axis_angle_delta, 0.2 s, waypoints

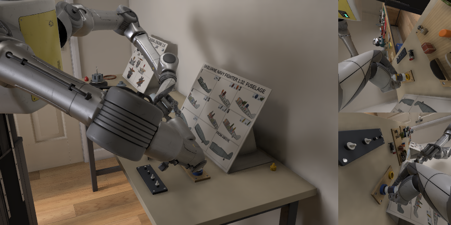R 546 56 48, 57 32 -76, -49 87 0, 10, tips 15 31 134, 17 66 136, 7 48 67, -11 47 60. L 464 220 123, 56 -43 -71, 61 79 0, 10, tips 15 -31 134, 17 -66 136, 7 -49 68, -11 -46 60. Base. Camera 561 -902 597, -10 92 -37, 100 10 -2

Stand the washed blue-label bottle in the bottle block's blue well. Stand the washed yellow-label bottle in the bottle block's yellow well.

right position: -0.1 0.0 0.2; rotation: -0.43 0.90 -0.02 4.4; gripper: 0.0; thumb: 0.2 1.3 -0.4; index: 0.2 -1.1 -0.4; middle: 0.0 0.0 0.1; ring: 0.0 0.0 0.0
left position: -0.1 0.0 0.0; rotation: 0.99 -0.09 -0.04 0.1; gripper: 0.0; thumb: 0.3 -1.2 -0.3; index: 0.2 1.2 -0.4; middle: 0.0 0.0 0.0; ring: 0.0 0.0 0.0
base: 0.0 0.0 0.0
